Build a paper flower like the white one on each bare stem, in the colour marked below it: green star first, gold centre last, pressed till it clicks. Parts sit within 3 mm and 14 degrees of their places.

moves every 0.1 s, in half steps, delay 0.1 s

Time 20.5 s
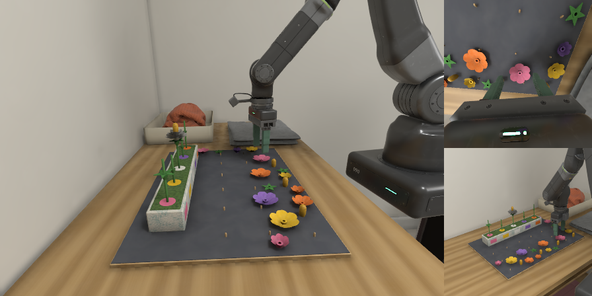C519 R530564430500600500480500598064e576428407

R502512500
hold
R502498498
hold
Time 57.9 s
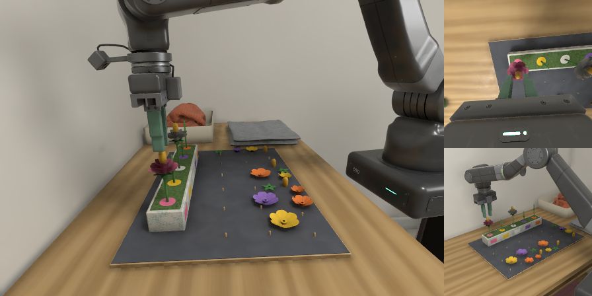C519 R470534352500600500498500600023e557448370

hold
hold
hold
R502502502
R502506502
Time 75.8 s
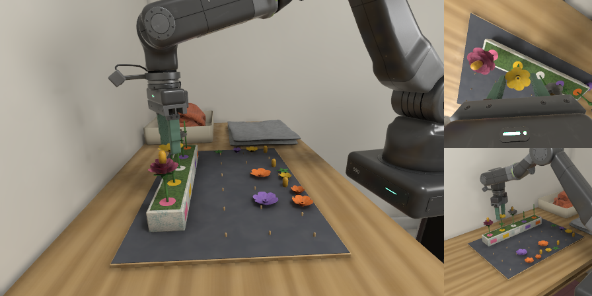C519 R470542373500600500449500586054e555447379

hold
hold
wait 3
R502504500
R502508498
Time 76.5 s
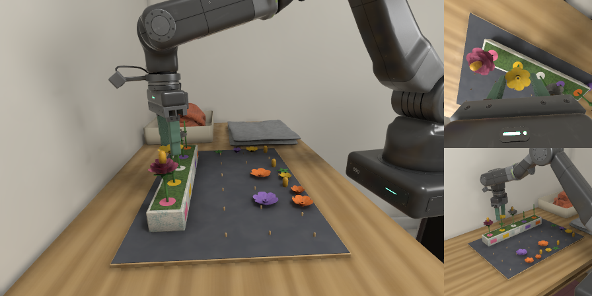C519 R470543373500600500449500586054e555447379

R502508498
R500504500
R500502502
R502504500
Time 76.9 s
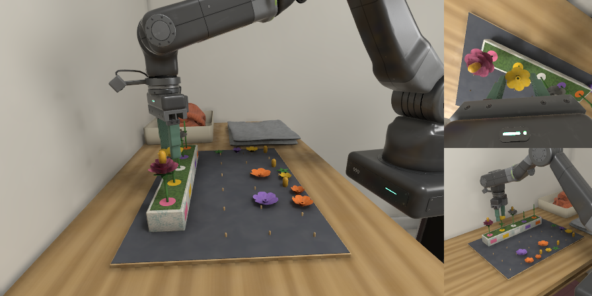C519 R470545373500600500449500586054e554447379

R502512500
R502518500
R502524502
R502526502500498500510
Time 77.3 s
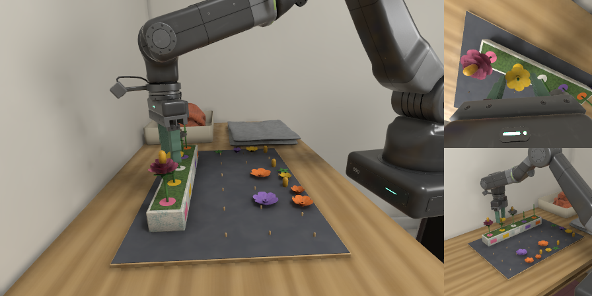C519 R470548373500600500449500586054e553448379

R502516500
R502504500500500500500
hold
hold
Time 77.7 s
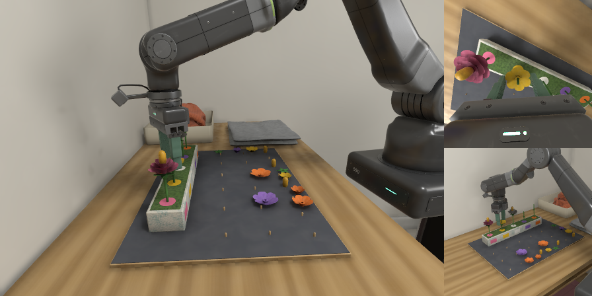C519 R470551373500600500448500585054e552450379

hold
hold
hold
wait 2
R502484500
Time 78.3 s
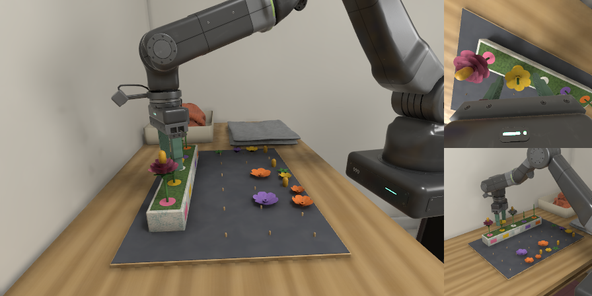C519 R470551373500600500448500586064e552450379

R502468502500500500487
R506444505
R511426513500502500500
R520414528500504500500
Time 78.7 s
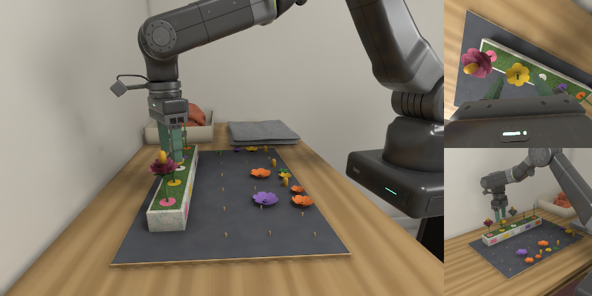C519 R470544373500600500448500586061e554447379

R530414543
R541426558500502500500
R550440571500504500500
R553456579
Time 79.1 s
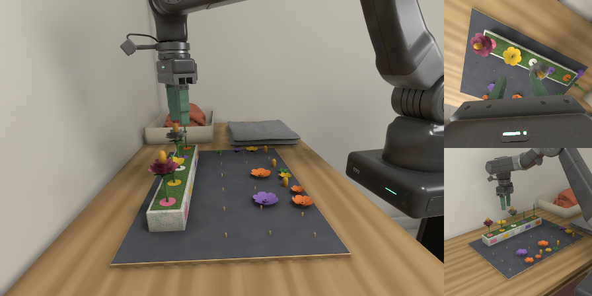C519 R476527382500600500450500587051e564437385

R557470581500502500500
R561484586500502500500
R561494588500504498500
R561504586
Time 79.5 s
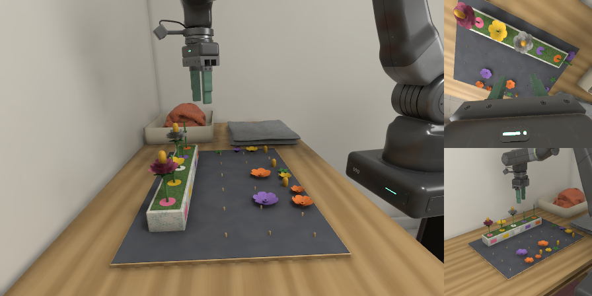C519 R488520400499600500452500588051e575428394

R561512586502502500500
R561520584502504500500
R559528581
R555536579500502500500
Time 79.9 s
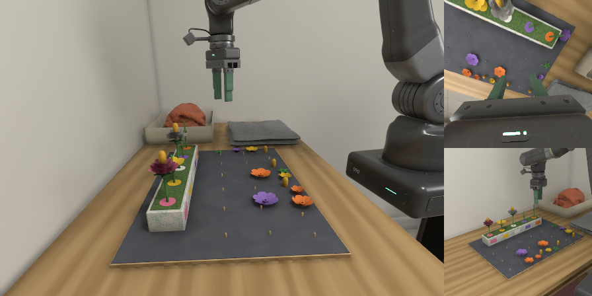C519 R502523419500600500454500589051e583424401

R555542579500504500500
R554550575
R550558571502502500500
R547568564502502500500
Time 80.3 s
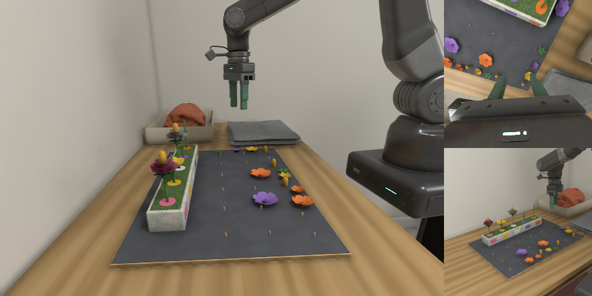C519 R513532436500600499456501590051e586423408

R541574556500504500500
R536582547
R529588539502502500500
R520584526502502500500
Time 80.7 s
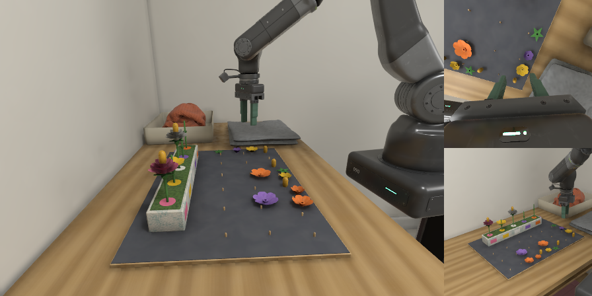C519 R522549449500600499458501591051e580426415

R513574515500504500500
R507552507
R504528500502500500500
R502510498
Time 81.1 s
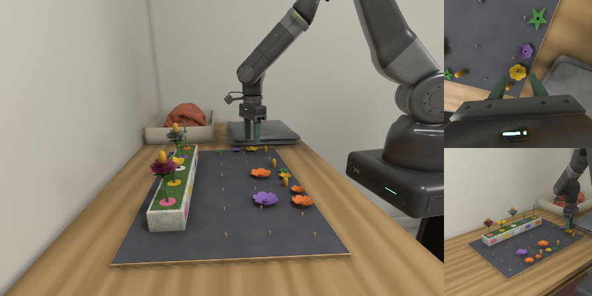C519 R525565453500600499460501592051e571433420

hold
R502498498
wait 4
R502498496
hold
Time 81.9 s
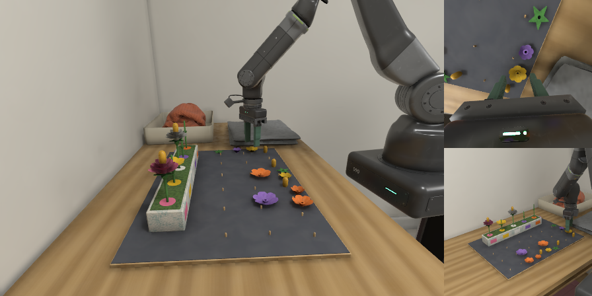C519 R525567453500600500460500591051e570434420

hold
hold
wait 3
R500512500500502500500
R500524500
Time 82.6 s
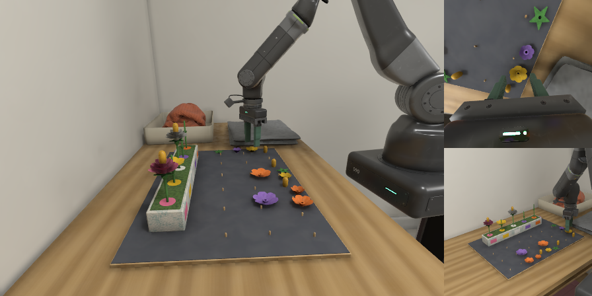C519 R525567453500600500460500592051e570434420

R500526500500502500500
R502520498
R502510498
R502502498
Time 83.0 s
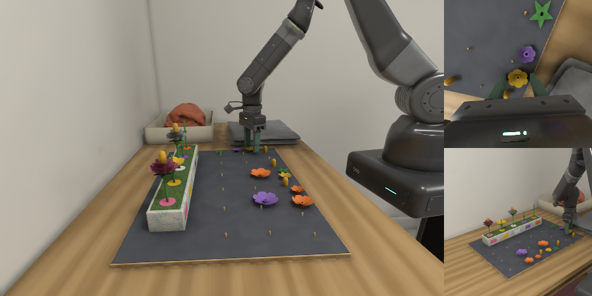C519 R525572453500600500461500592051e567437422

hold
R502498498500500500497
R502498498500500500496
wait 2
R502498500500500500497
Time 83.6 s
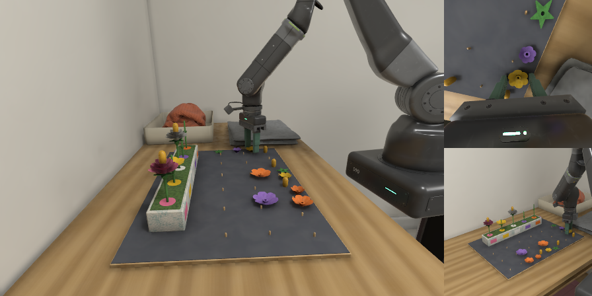C519 R525572453500600500461500592047e566437422

hold
R502498498500500500497
R502498498
hold
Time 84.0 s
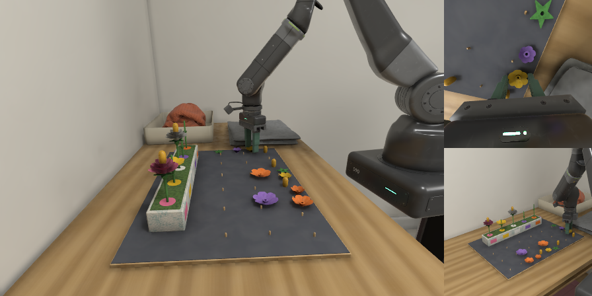C519 R525572453500600500461500592042e566437422

hold
R502492498
R502478498
R497462488500502502500
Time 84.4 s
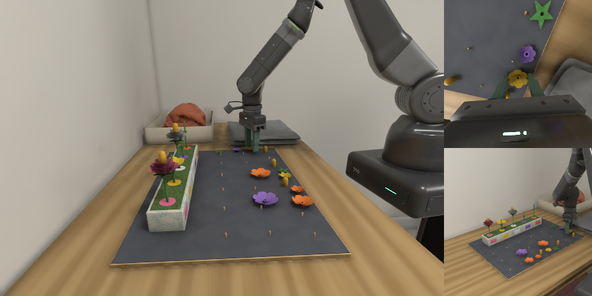C519 R525571453501600500461500592041e567437422

R487448467500506502500
R477446442500508500500
R469448421500510500500
R462454410500510500500
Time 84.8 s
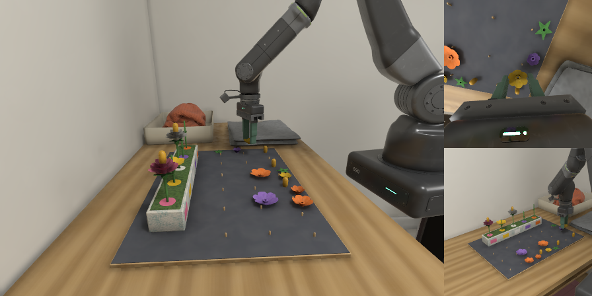C519 R521561444500600500465500594041e572431416

R458460406500510500500
R456464406500512500500
R456466406500512500500
R454468406498510500500
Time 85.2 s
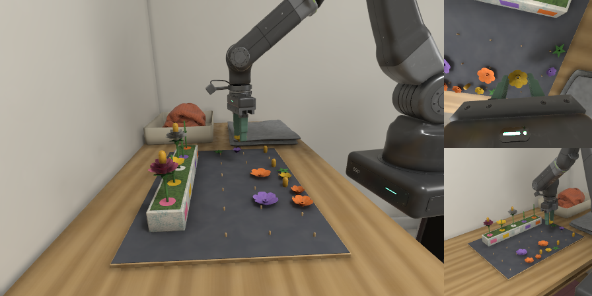C519 R511552423500600501474499596041e574429404

R452472406498510500500
R450474407500512500500
R448474409500512502500
R444476409498510502500
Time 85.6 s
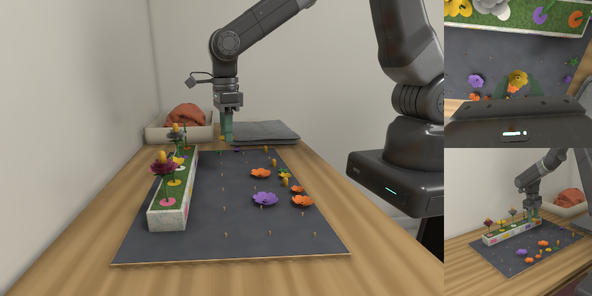C519 R500546403500600501482499598041e573430395

R441478411498510500500
R437482414500510500500
R431484420500512502500
R428488430498512502500
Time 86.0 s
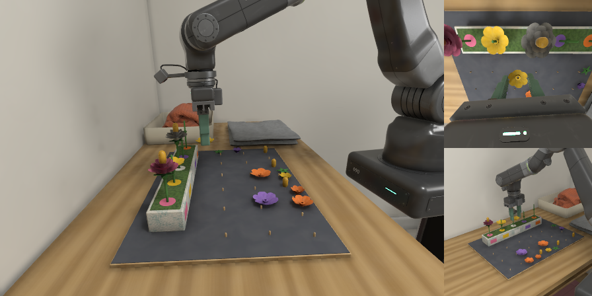C519 R486542383500600501490499599041e567435386

R428494446498510500500
R441498465500508500500
R461500485
R480502496498502502500
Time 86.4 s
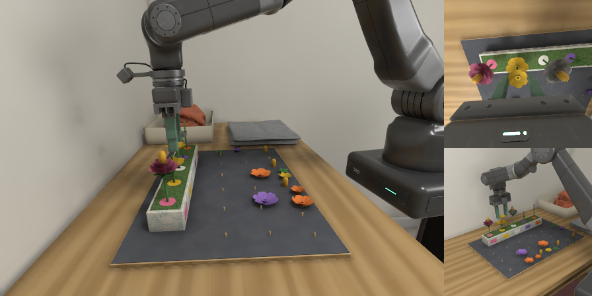C519 R471541373501600501497499600041e557445380

R494506499
R500508500
hold
hold
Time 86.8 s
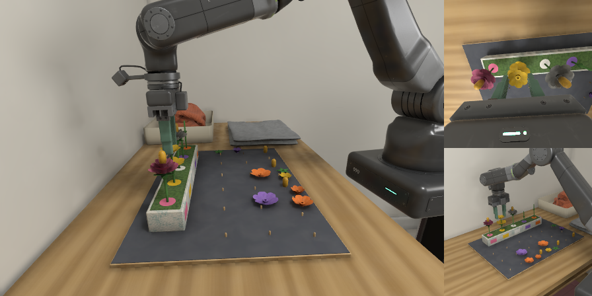C519 R470542372500600500498500600041e555447379

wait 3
R504498502
hold
R502498502
hold
hold
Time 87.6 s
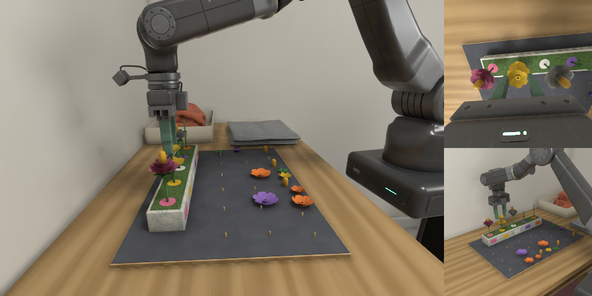C519 R470542373500600500498500600041e555447379

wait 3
R502502502
R502506502
R502506500
R502504500
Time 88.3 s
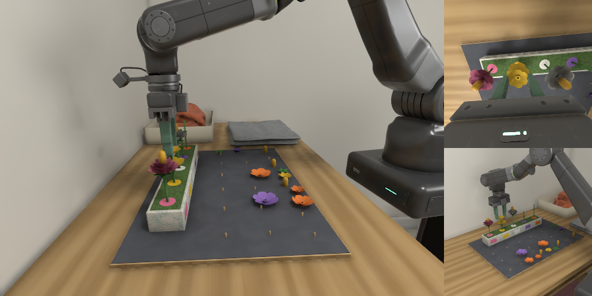C519 R470543373500600500498500600041e555447379

R504502500
R502504500
R502508500
R502512500
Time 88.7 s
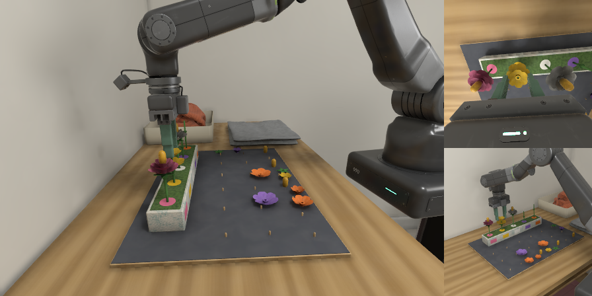C519 R470545373500600500498500600041e554447379

R502516500
R500518500500500500510
R502512502
R502504500
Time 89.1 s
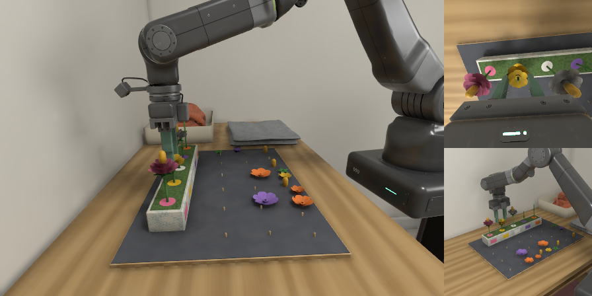C519 R470548373500600500498500600041e553449379

hold
hold
hold
R502486502
R506474503500500500488
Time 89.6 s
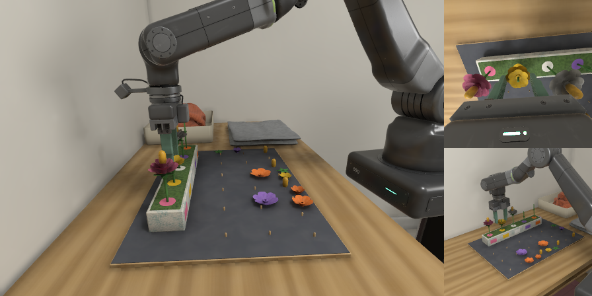C519 R470549373500600500498500600051e553449379

R521466508500502500500
R541468514500506500500
R566480522500508500500
R586494530500508500500
